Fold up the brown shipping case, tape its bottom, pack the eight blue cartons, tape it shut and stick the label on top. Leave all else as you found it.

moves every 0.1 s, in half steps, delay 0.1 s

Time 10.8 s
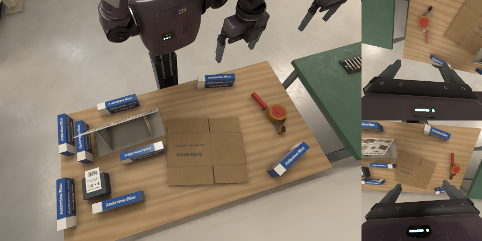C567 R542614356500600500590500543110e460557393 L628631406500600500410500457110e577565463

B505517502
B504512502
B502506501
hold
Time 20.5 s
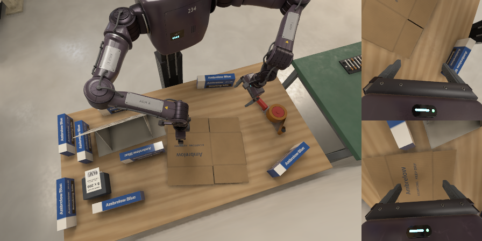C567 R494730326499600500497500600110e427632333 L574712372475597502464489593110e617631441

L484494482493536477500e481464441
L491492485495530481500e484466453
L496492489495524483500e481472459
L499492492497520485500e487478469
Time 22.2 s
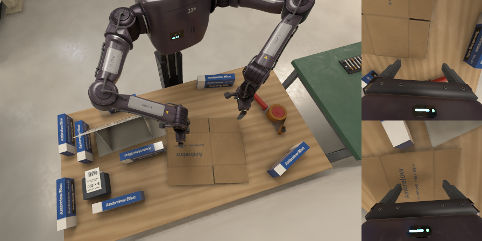C567 R494740326501600500498500600110e428637333 L569720355500600500498500600110e605620412

R499502504 L482574414
L483570419
L487556430
L490542448497500500500
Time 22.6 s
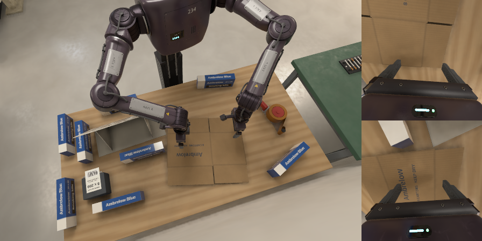C567 R494742326501600500498500600110e429637333 L566736336500600501498499600110e590631396

L494524469
hold
L502500501
hold
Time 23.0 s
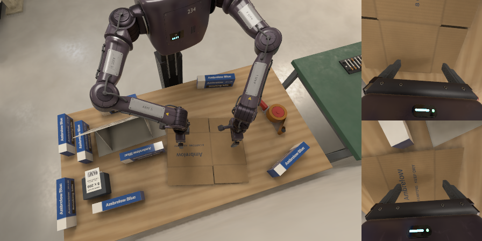C567 R494742326501600500498500600110e429637333 L564743327500600500498500600110e582637391

hold
hold
hold
R503498503 L501498506
L501498508
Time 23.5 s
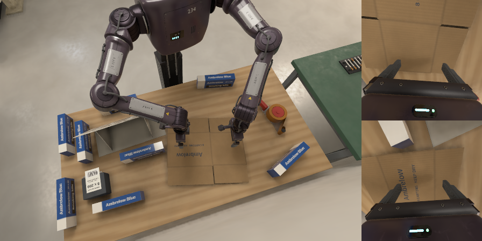C567 R494742326501600500498500600110e429637333 L564743328500600500498500600110e582637391

hold
hold
hold
R499528502 L500528500
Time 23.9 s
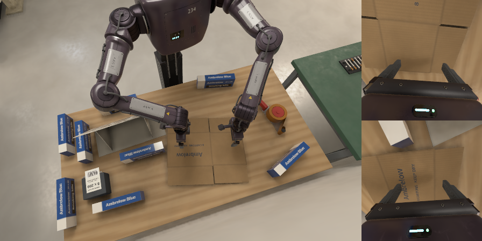C567 R495742326501600500498500600110e429637333 L564743328500600500497500600110e582637392

R497558500499498502500 L500558500
R497568500 L499570502
R500562500 L500562500500500500500
R500554503 L499552504
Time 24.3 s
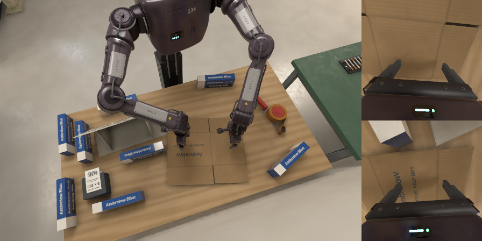C567 R494754326500600500497500600110e432643334 L564755327500600500497500600110e577644390

R499540504e522518502 L501540506
R499528504 L501528506
R502518501 L501520506
R500514503 L500512503
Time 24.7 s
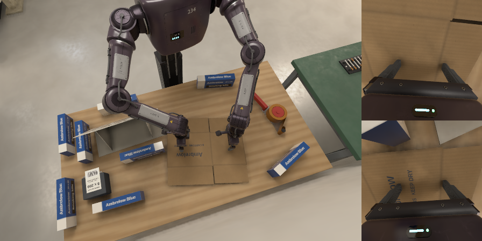C567 R494763326500600500497500600110e435647334 L564764328500600500498500600110e572651390

R503512500 L502510504500498500500
R508512491500492500500 L507512513500490500500
R516512480500482500500 L514512524500482500500
R523512472500478500500 L516512528500478500500
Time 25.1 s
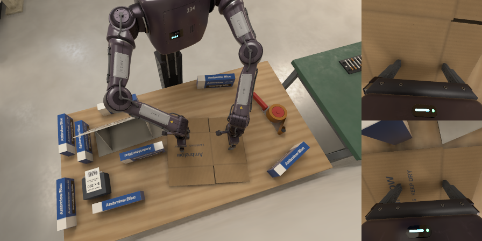C567 R495763325500600500493500600110e437648334 L565764329500600500493500600110e571652390

R527512470500478500500 L519512528501478498500
R528512471500480500500 L517512527501478498500
R529512474500480500500 L516512528500478500500
R530512473498478499500 L516512528500476500500
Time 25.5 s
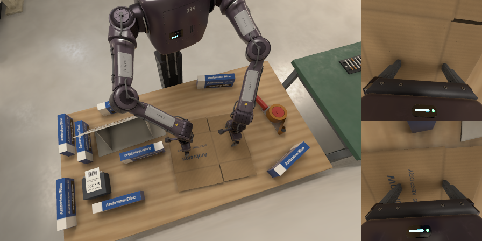C567 R499763319500600500477500597109e443647334 L567764334500600500478500597110e578652393

R533512472498478499500 L516512528501476498500
R533512472500478500500 L516512525501478498500e517500514
R533512472500480500500 L514512524501478498500
R530512475498480499500 L512512523501478498500
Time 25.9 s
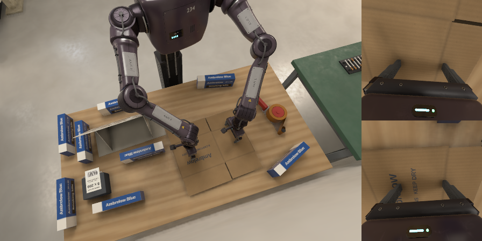C567 R505763312500600500461500592110e451647335 L570764339499600500462500592110e584651397

R529512480500482500500 L511512524500482497500
R520512488 L509510518500488497500
R508510496500496500500
R503500500 L506500505
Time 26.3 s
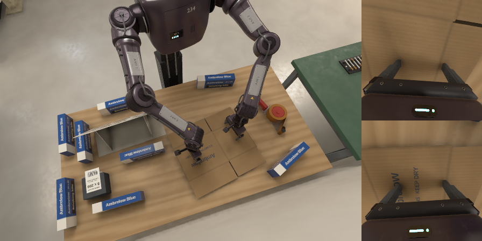C567 R509763309500600500452500588110e458648336 L571764342499600499452500588110e588651400

R502490501 L506490505
R500488503 L505488504
hold
hold
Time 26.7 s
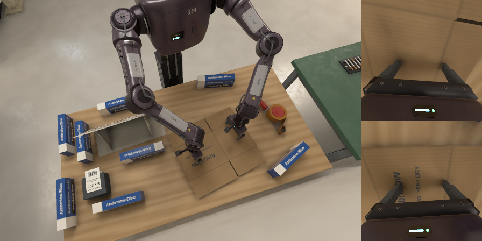C567 R510762308500600500452500588110e457647335 L572763342500600500452500588110e590650401

L496496505
hold
hold
R499500502 L500500500
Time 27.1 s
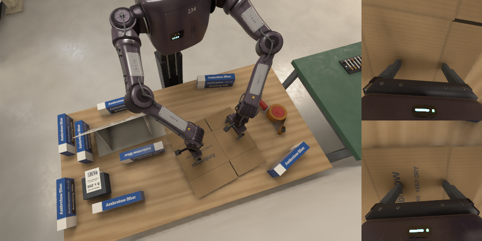C567 R510761309500600500452500588110e456646335 L571762342500600499452500588110e590650401

R496500502 L497500500
hold
hold
hold
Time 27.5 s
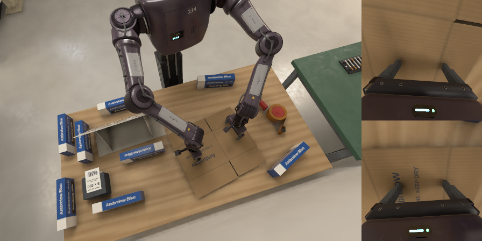C567 R510762308500600500452500588110e456646335 L571762342500600500452500588110e590650401

hold
R499478502 L500482503
R493454499 L500466503
R475442490498504499500e467460486 L500462503
R455440482e461458484 L499470504
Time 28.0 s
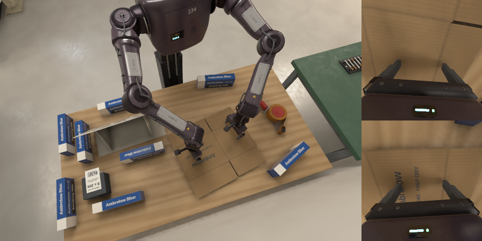C567 R509757308500600500452500588110e454644334 L571759342500600499452500588110e591648401

R443442475500506500500 L497482503
R440450475502506501500
R452462480502504501500
R467474486500502500500
